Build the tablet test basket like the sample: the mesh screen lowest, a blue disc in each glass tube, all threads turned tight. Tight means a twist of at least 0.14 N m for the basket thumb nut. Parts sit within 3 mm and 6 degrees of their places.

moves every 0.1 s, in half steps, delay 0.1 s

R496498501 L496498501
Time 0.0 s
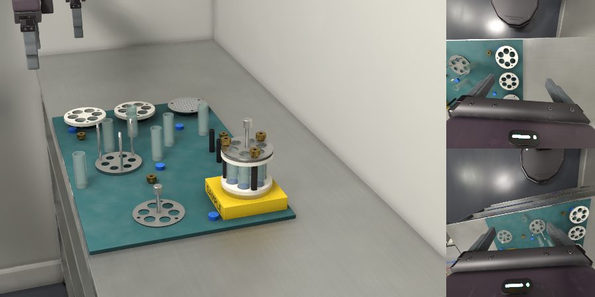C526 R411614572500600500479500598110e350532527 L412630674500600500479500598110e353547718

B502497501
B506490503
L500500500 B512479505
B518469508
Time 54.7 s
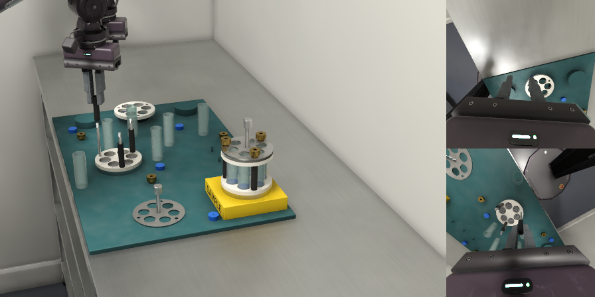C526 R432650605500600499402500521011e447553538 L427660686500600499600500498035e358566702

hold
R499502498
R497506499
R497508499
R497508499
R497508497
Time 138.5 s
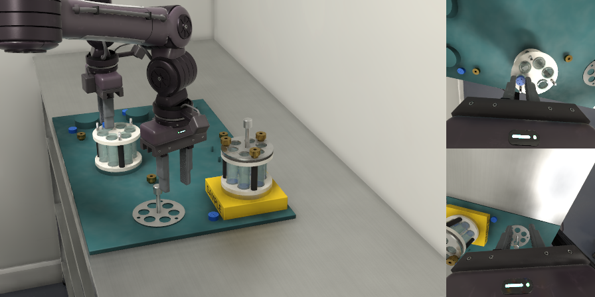C526 R479660529500600500422500438035e434566475 L437665608500600500547500412019e407561666

hold
hold
hold
hold
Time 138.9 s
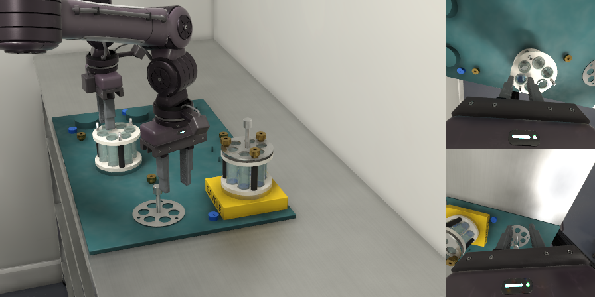C526 R479660529500600500422500438035e434566475 L437665608500600500547500412029e407561666

L498496501
L497484503
L491472510500498500504
L475474535500496500500
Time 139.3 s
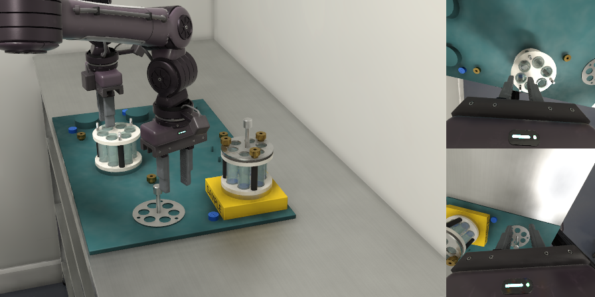C526 R479660529500600500422500438035e434566475 L437663608500600500547500412033e406560667

L456482561500494500500e457484552
L445492576500492500500
L440502580500490500500
L440510580500490500500
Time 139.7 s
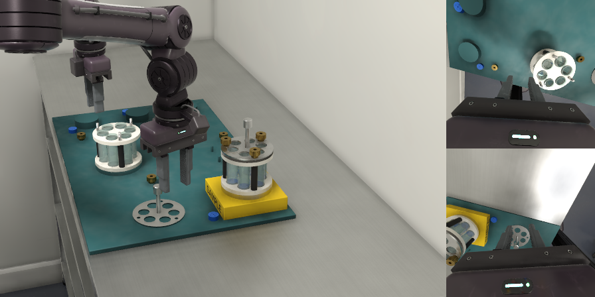C526 R479660529500600500422500438035e434565475 L428660621500600500552500414033e397557677

L443516576500490500500
L445526576500490500500e431514555
L447536571500492500500e434534552
L454548560500492500500e445560546
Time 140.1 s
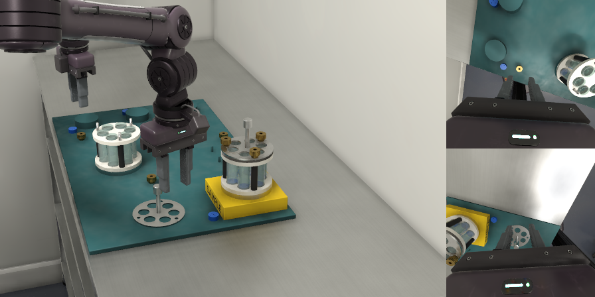C526 R479660529500600500422500438035e434565475 L414666640500600499559499419033e378563695

L463558550500494500500e453572539
L476558534502496499500e476558522
L487550517e495546508
L493536505e501532504
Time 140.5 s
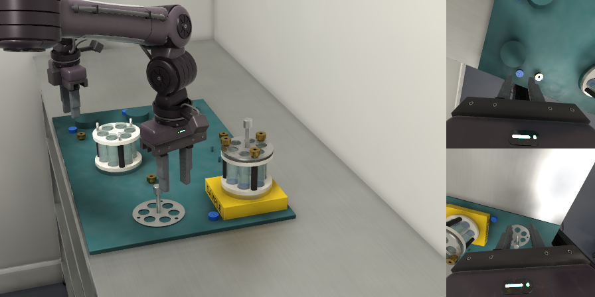C526 R479660529500600500422500438035e434565475 L409678648500600500561500421033e370576701

L496522501e501524502
L497508499500500500500
hold
hold
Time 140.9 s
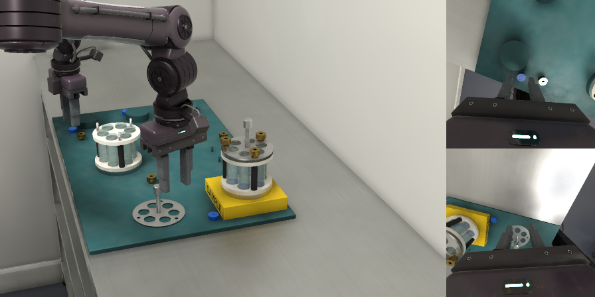C526 R479660529500600500422500438035e434566475 L408681648500600500561500421033e370579701

hold
hold
L499500498
L501500497
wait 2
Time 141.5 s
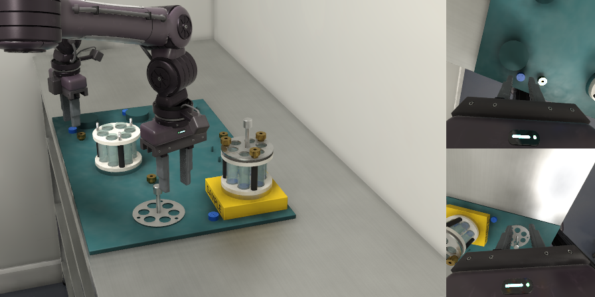C526 R479660529500600500422500438035e434566475 L409681647500600500561500421033e371579701

hold
L496514500
L496530500
L496526501
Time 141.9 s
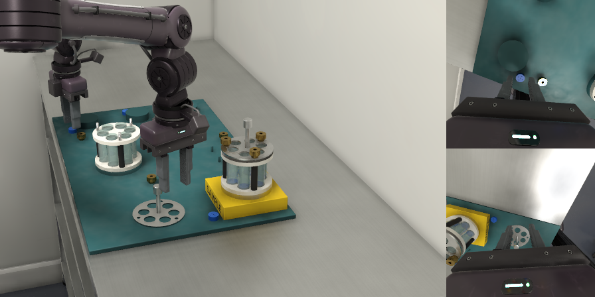C526 R479660529500600500422500438035e434566475 L409684647500600500561500421033e371579701

L498512501
hold
hold
L497498499500500500478
hold
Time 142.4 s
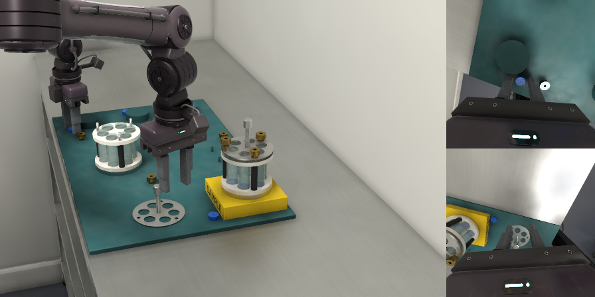C526 R479660529500600500422500438035e434566475 L409686647500600500561500421033e372581701

hold
hold
hold
hold
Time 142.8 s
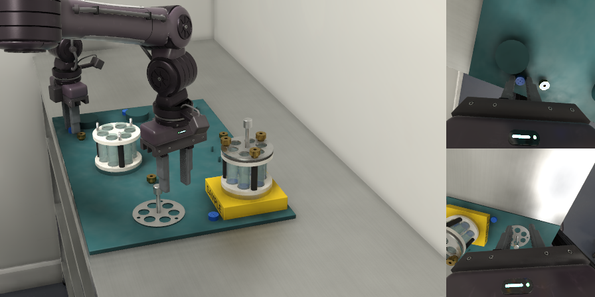C526 R479660529500600500422500438035e434566475 L409686647500600500561500421019e373581701

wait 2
L498496501
L498482501
L499462498
L508438486
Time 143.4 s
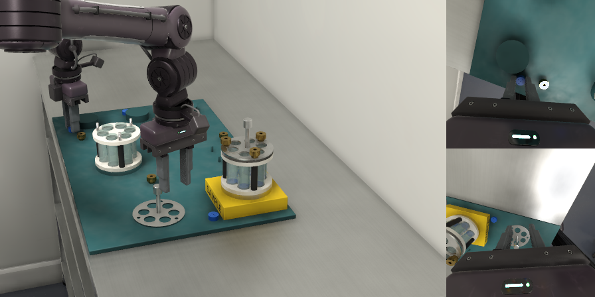C526 R479660529500600500422500438035e434566475 L409685647500600500561500421019e372580701

L518422474
L533424456503500503500e557454468
L545436438e582442446
L555450429506500504500e592440432
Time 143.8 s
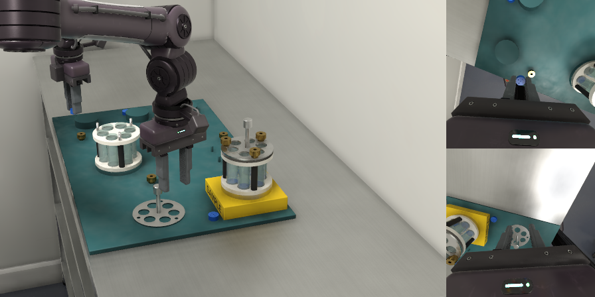C526 R479660529500600500422500438035e434565475 L413670642500600501561501421019e377573698

L557462424e590458420
L558474421503500503500e581460413
L561482422503500503500e574466407
L561486422505500502500
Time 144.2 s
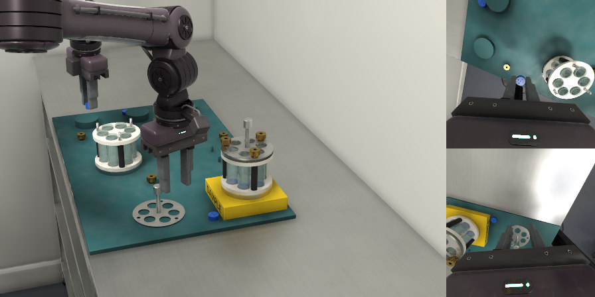C526 R480660529500600500422500438035e434565475 L426661625497600504561505421019e396562681

L560490420503500503500
L559496423503500503500e551496402
L557498428503500501500e538484396
L544502441503500501500
